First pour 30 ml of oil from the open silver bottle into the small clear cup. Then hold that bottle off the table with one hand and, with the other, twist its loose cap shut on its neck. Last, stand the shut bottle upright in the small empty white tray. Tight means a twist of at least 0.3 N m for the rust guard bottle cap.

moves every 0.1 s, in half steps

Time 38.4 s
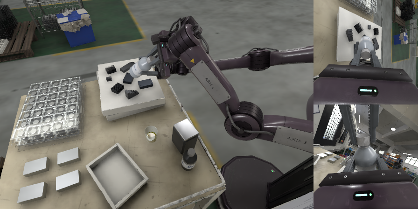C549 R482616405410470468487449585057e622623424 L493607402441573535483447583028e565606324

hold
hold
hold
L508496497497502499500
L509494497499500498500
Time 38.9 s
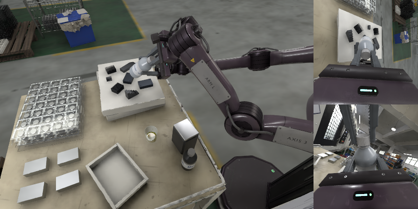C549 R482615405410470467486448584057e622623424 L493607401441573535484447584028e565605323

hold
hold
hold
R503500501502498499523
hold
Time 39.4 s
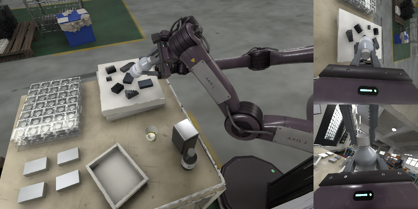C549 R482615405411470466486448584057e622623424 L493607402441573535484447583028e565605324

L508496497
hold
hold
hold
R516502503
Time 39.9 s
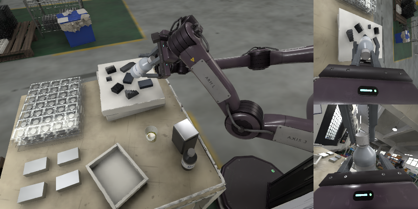C549 R482616405411471465485447584080e622622424 L493607401442574535484448584028e565605324

R533508510e521508524
R556514521499502496500 L502494487
R576516528497502492500 L497492467499498496500
R576512528494504483500 L488488447499494490500e502496506
R561504523492508471500 L479484429500490483500e507498514
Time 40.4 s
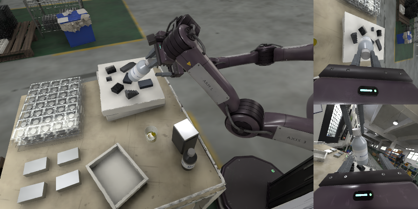C549 R498620412407480469482452586080e637627439 L491605393445577532479450584028e565605325

R549498519490510465500 L472488414501484478500e503492509
R546498516489510463500 L467490408500480475500e492474496
R546498516489510463500 L467492406499478473500e483462483
R545496518489510463500 L467494408500476475500
R546496516489510462500 L469498405500476475500
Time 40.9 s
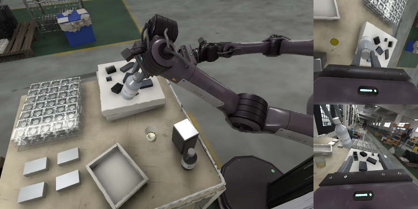C549 R511620417403511480477469592080e651622451 L480604369462589523451459577028e564598324

R546496516489510462500 L472502404500476475500
R546496516491510463500 L476506402498474475500e474456445
R548498515491510463500 L479512404496474476500e477458442
R548496517489510462500 L482516402495474479500e482464443
R548496517489510462500 L487520403495474479500e483472447
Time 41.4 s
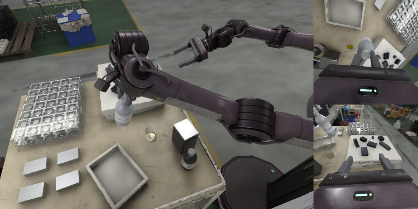C549 R523619422411543486479487597080e654612457 L473608343480597512426477563028e558587311

R548496515489510463500 L490524406493474479500e488472449
R544496512490510465500 L493528407493476481500e494476453
R537498510492508471500 L497532408491476482500e494484460
R528498507495506479500 L500536409492476484500e496494465
R518498502495502487500 L503538418493478487500e496506470
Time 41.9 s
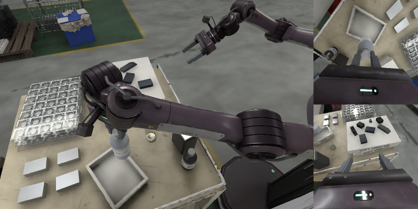C549 R533619425423563489485499599080e650605457 L469618317496600503411496545028e555583298

R508498499498500494500 L506536432495480491500e498510477
L508534451496486495500e498516482
L510532467
L510522481
hold
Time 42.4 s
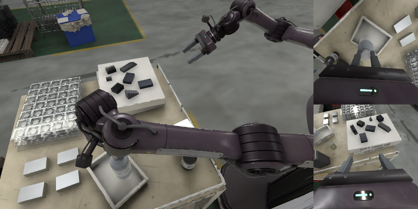C549 R533619425424564489485500599080e649604457 L469626307500600500407500537028e555588293

hold
hold
hold
hold
R503500501 L510498503
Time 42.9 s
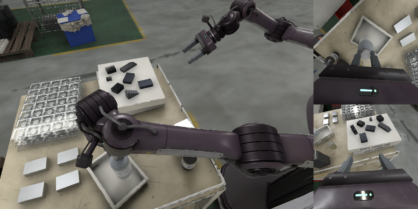C549 R533619425424564489485500599080e649604457 L469626307500600500407500537028e555588293

L512498504
hold
hold
hold
L509510501
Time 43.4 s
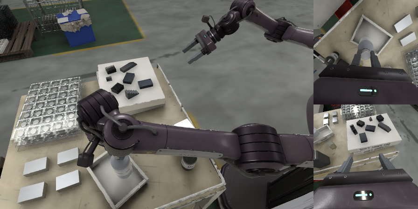C549 R533619425424564489485500599080e649604457 L470627307500600500407500537028e555589293

L509524501
R503500501 L508532499
L508534499
L508528499
L509522501
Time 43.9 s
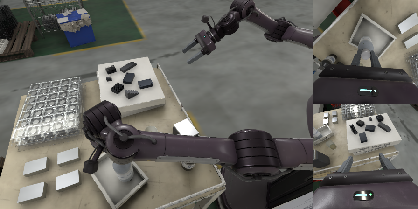C549 R533619425424564489485500599080e650604457 L470636307500600500407500537028e555594293

L509516501500500500500
L509514501
L508506499
L508502499
hold
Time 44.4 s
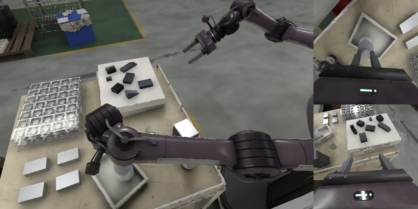C549 R533619425424564489485500599080e650604457 L470638308500600500407500537028e555595293

hold
L506504500500500500528
hold
hold
R502498499
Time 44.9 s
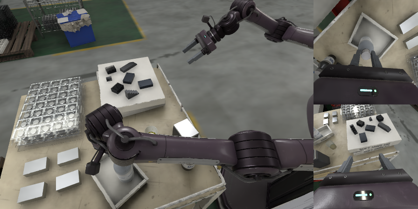C549 R533619425424564489485500599080e649604457 L470638308500600500407500537039e555595293

hold
L508496499500500500500
hold
hold
L510490509
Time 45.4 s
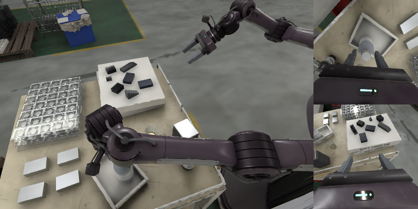C549 R533619425424564489485500599080e650604457 L470638308500600500407500537056e555595293

L515478524
L522466545501500504500
L527460565504500511500
L525464565505500515500
L521474552505500515500e518550551
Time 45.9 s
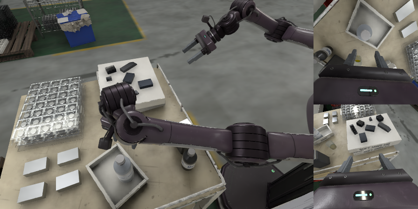C549 R533619425424564489485500599080e650604457 L474630321491600503408491537056e556600302

L517482543507500514500e525568546
L517484543507500514500e523556536
L515480548506500517500e521538531
L517472566508502523500
L522468581512502528500
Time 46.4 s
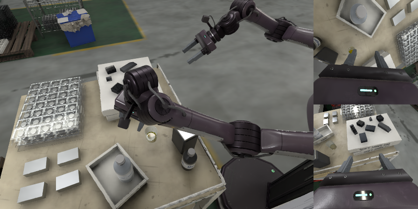C549 R533619425424564489485500599080e650604457 L478624337473596511411471536056e564615314

L522466579512500528500
L518470568511500524500
L514478550509500518500
L509486531507500513500
L505494513
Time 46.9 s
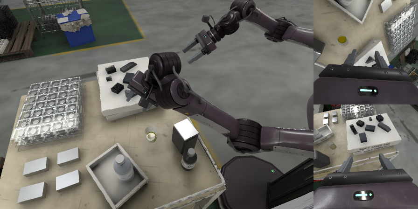C549 R533619425424564489485500599080e650604457 L482618351457588518418453533056e570622321

hold
hold
hold
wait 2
L499498496
L498498494
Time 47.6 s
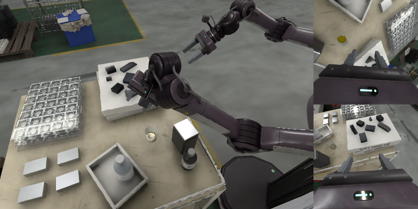C549 R533619425424564489485500599080e650604457 L481618351457588518418453533056e570622321

hold
hold
hold
hold
hold
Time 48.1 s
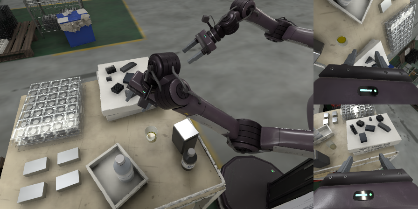C549 R533619425424564489485500599080e650604457 L481618351457588518418453533056e570622320

hold
hold
hold
hold
hold
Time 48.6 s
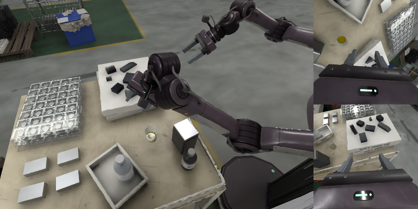C549 R533619425424564489485500599080e650604457 L481618351457588518418453533056e570622320

done
